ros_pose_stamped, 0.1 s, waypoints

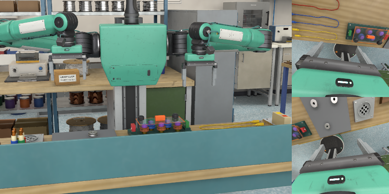R 499 -297 241, 0 0 -100, 0 -100 0, 110. L 509 219 203, 0 0 -100, 0 -100 0, 110. Base. Camera 1979 -207 500, -96 14 -23, 14 99 0
right_pose: {position: {x: 0.4994, y: -0.2973, z: 0.2414}, orientation: {x: -1.000, y: 0.000, z: 0.002, w: 0.002}}
right_gripper: {position: 0.1100}
left_pose: {position: {x: 0.5086, y: 0.2186, z: 0.2026}, orientation: {x: -1.000, y: 0.000, z: 0.002, w: 0.002}}
left_gripper: {position: 0.1100}
base: {forward: 0.0000, left: 0.0000, turn_left: 0.000}

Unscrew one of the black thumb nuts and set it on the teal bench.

right_pose: {position: {x: 0.4984, y: -0.2942, z: 0.2427}, orientation: {x: -1.000, y: 0.000, z: 0.001, w: 0.000}}
left_pose: {position: {x: 0.5077, y: 0.2217, z: 0.2024}, orientation: {x: -1.000, y: 0.000, z: 0.001, w: 0.000}}
base: {forward: 0.0110, left: -0.0120, turn_left: 0.013}
